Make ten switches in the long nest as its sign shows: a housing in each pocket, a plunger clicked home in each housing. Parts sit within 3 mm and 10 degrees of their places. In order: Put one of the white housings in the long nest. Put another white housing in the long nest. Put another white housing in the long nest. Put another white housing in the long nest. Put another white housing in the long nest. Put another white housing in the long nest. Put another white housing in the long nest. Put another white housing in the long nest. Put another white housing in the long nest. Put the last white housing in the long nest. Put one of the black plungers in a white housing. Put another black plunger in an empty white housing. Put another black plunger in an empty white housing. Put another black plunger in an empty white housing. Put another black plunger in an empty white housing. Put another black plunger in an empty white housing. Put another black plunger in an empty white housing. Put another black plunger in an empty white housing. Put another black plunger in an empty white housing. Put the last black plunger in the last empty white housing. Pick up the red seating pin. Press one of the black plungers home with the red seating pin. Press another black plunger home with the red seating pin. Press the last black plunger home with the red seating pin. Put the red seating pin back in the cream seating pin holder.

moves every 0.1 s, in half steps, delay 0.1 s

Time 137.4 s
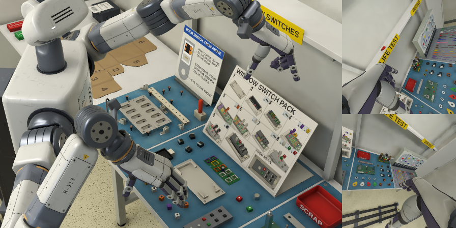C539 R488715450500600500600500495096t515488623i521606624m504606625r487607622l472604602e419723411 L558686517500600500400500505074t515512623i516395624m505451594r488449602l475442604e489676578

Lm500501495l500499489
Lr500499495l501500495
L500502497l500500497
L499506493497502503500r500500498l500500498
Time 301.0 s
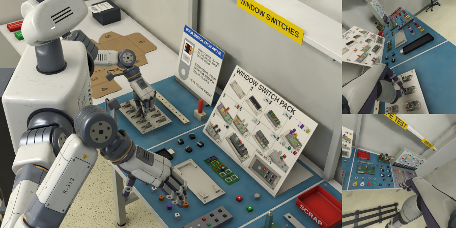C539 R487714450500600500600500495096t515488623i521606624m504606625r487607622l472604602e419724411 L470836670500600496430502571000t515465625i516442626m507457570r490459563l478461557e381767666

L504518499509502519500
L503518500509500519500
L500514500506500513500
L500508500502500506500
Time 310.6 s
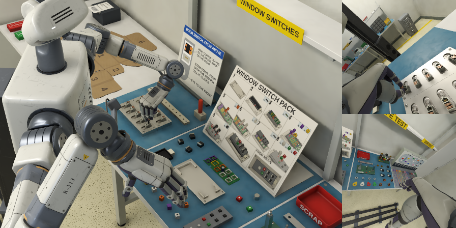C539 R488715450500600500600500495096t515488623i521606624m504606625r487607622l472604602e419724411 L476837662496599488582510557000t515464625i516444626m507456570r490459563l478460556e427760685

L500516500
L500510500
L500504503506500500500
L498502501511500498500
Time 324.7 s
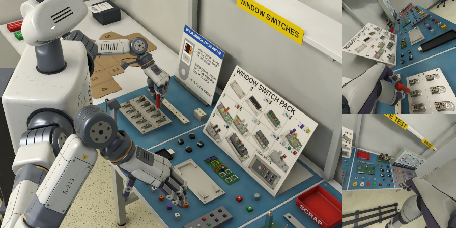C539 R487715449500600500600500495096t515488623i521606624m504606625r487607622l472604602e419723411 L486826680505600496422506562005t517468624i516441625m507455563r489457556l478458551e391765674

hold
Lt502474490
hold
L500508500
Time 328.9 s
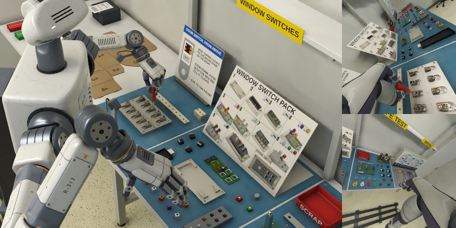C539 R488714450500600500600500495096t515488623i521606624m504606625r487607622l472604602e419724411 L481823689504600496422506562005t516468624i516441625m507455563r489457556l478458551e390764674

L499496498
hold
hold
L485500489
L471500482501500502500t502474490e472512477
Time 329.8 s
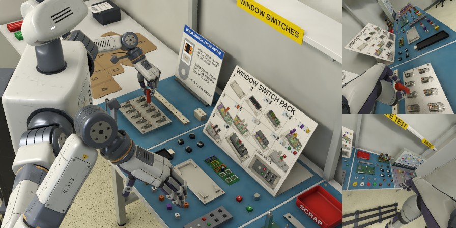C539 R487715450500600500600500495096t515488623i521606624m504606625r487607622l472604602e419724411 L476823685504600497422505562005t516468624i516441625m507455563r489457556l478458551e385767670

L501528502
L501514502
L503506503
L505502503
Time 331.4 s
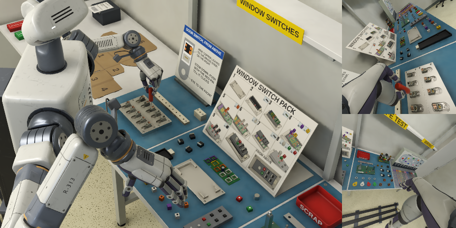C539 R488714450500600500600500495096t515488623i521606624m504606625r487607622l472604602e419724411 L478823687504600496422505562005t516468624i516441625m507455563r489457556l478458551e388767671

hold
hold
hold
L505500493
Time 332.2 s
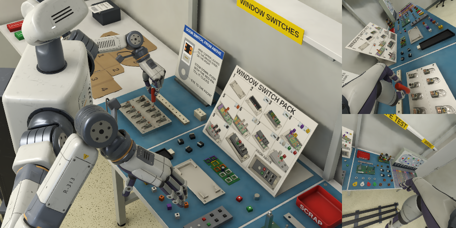C539 R488714450500600500600500495096t515488623i521606624m504606625r487607622l472604602e419724411 L481823686504600496422505562005t516468624i516441625m507455563r489457556l478458551e390768672

L502530499
L498526501
L498516501
L498506504
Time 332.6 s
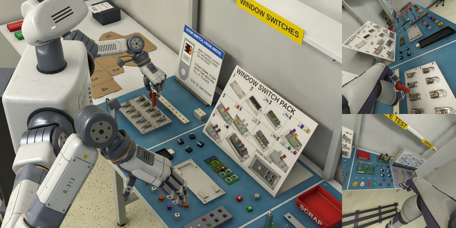C539 R488714450500600500600500495096t515488623i521606624m504606625r487607622l472604602e419724411 L482828685504600496422505562005t516468624i516441625m507455563r489457556l478458551e391769671

L497502505
hold
hold
L502496499
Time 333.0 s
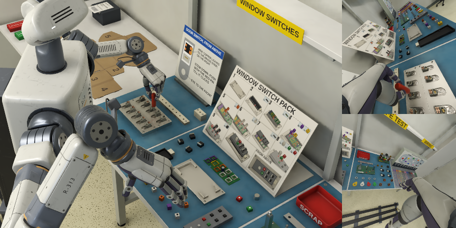C539 R488714450500600500600500495096t515488623i521606624m504606625r487607622l472604602e419724411 L481829686504600497422505562005t516468624i516441625m507455563r489457556l478458551e391770671

L503490495
L503478495
L502472496e494486508
L497472503
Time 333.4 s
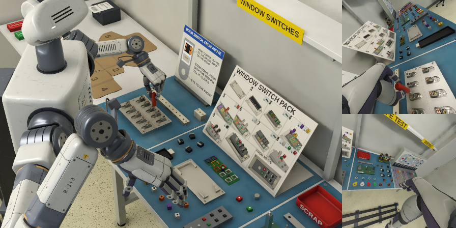C539 R488714450500600500600500495096t515488623i521606624m504606625r487607622l472604602e419724411 L481827686504600496422505562005t516468624i516441625m507455563r489457556l478458551e390769671

L495478507
L493488514
L493496514
L494500511
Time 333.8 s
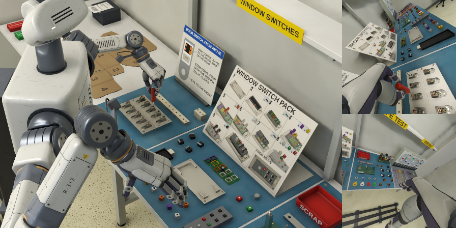C539 R487714450500600500600500495096t515488623i521606624m504606625r487607622l472604602e419723411 L481823687504600497422505562005t516468624i516441625m507455563r489457556l478458551e389767672

hold
hold
hold
L500510500
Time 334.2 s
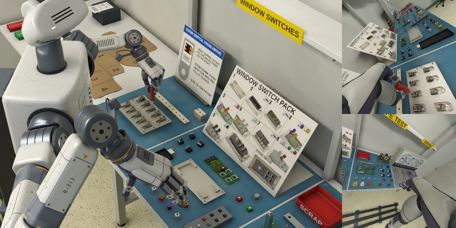C539 R488714450500600500600500495096t515488623i521606624m504606625r487607622l472604602e419723411 L480823688504600496422505562005t516468624i516441625m507455563r489457556l478458551e389767672

L498518501
L497520503
L498514501
L500512500
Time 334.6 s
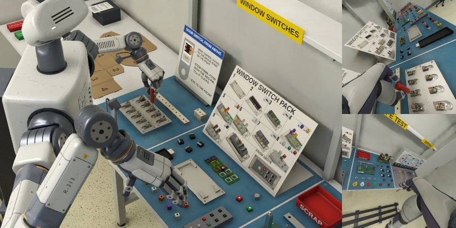C539 R488714450500600500600500495096t515488623i521606624m504606625r487607622l472604602e419723411 L480825688504600496422505562005t516468624i516441625m507455563r489457556l478458551e390768672

L500512500
hold
hold
hold
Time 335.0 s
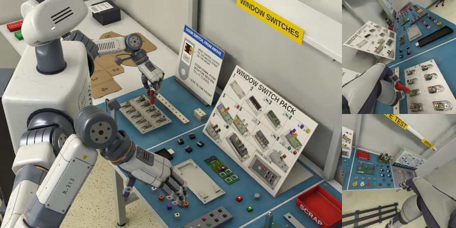C539 R487715449500600500600500495096t515488623i521606624m504606625r487607622l472604602e419724411 L480827688504600496422505562005t516468624i516441625m507455563r489457556l478458551e390769671

hold
hold
hold
L500506500
L500510500
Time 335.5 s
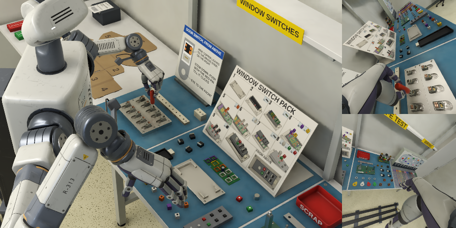C539 R487715450500600500600500495096t515488623i521606624m504606625r487607622l472604602e419723411 L480827688504600496422505562005t516468624i516441625m507455563r489457556l478458551e390769671

L500514500
L500514500
L498514501
L498516501
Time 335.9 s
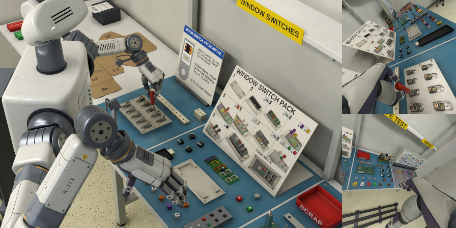C539 R487714450500600500600500495096t515488623i521606624m504606625r487607622l472604602e419723411 L480828688504600497422505562005t516468624i516441625m507455563r489457556l478458551e390769671

hold
hold
hold
L500506500
L502496499
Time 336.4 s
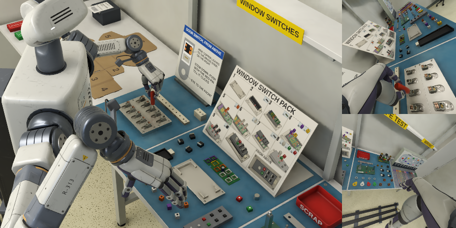C539 R487715449500600500600500495096t515488623i521606624m504606625r487607622l472604602e419724411 L480828688504600497422505562005t515468624i516441625m507455563r489457556l478458551e391769671

L502484499
L501474502
L497474503
L492482507
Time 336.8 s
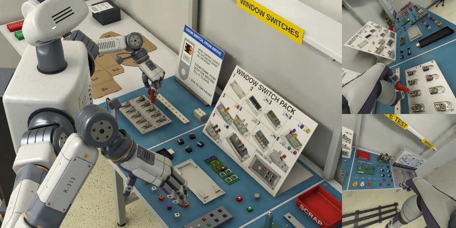C539 R488714450500600500600500495096t515488623i521606624m504606625r487607622l472604602e419723411 L480825688504600497422505562005t515468624i516441625m507455563r489457556l478458551e390768671

L483490526
L473496545
L474500544e497488505
L482502531
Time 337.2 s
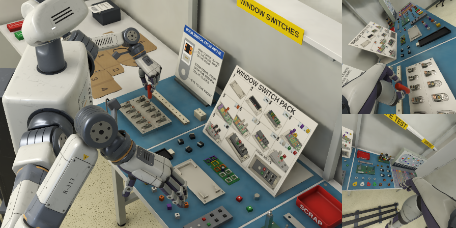C539 R488715450500600500600500495096t515488623i521606624m504606625r487607622l472604602e419723411 L476823694504600496422505562005t515468624i516441625m507455563r489457556l478458551e389767672

L492508515
L497512505
L500516500
L500518500
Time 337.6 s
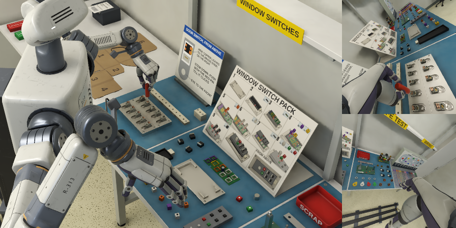C539 R487714450500600500600500495096t515488623i521606624m504606625r487607622l472604602e419723411 L474824697504600496422505562005t515468624i516441625m507455563r489457556l478458551e389766672

L500518500
L499520498
L500522500
L500518500
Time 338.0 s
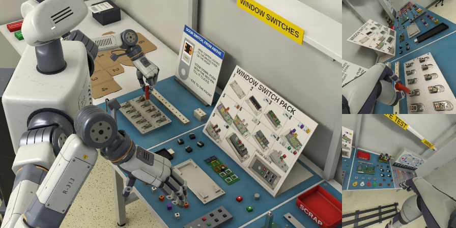C539 R487715450500600500600500495096t515488623i521606624m504606625r487607622l472604602e419723411 L474828696504600497422505562005t515468624i516441625m507455563r489457556l478458551e390768672

L498516501
hold
L498514501
hold
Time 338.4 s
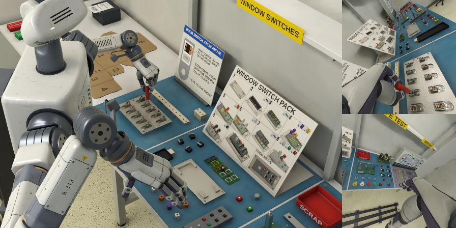C539 R487715449500600500600500495096t515488623i521606624m504606625r487607622l472604602e419724411 L474828696504600497422505562005t515468624i516441625m507455563r489457556l478458551e390768672

hold
L500504500
L500494500
L502484499
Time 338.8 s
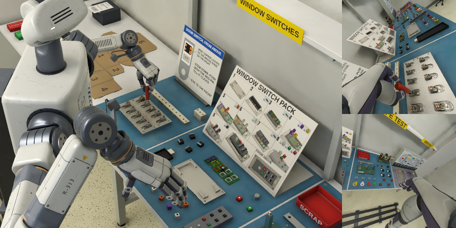C539 R487715449500600500600500495096t515488623i521606624m504606625r487607622l472604602e419724411 L474828696504600497422505562005t515468624i516441625m507455563r489457556l478458551e390768672

L501474502
L500474503
L497480508
L488492529
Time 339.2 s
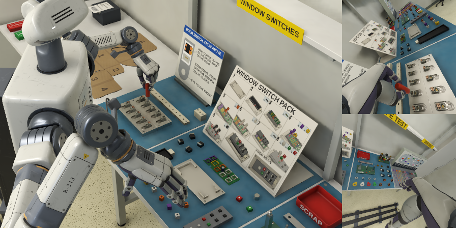C539 R488714450500600500600500495096t515488623i521606624m504606625r487607622l472604602e419723411 L475824697504600497422505562005t515468624i516441625m507455563r489457556l478458551e389767672

L482498550
L484502551
L487506537
L493508519
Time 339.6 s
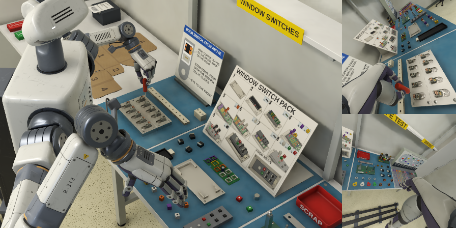C539 R488714450500600500600500495096t515488623i521606624m504606625r487607622l472604602e419723411 L472823704504600496422505562005t515468624i516441625m507455563r489457556l478458551e391766674

L497510505
L500508500
L499506498
hold
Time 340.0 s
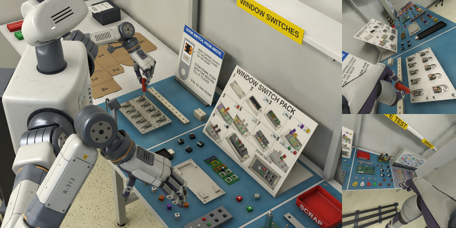C539 R488715450500600500600500495096t515488623i521606624m504606625r487607622l472604602e419723411 L471825707504600496422505562005t515468624i516441625m507455563r489457556l478458551e392766674

L496502498
hold
hold
L499498498
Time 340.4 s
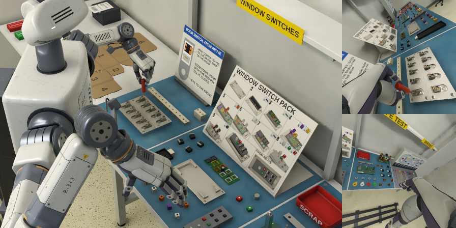C539 R487714450500600500600500495096t515488623i521606624m504606625r487607622l472604602e419723411 L470826706504600496422505562005t515468624i516441625m507455563r489457556l478458551e392766674

L499500498
hold
L499500498
hold
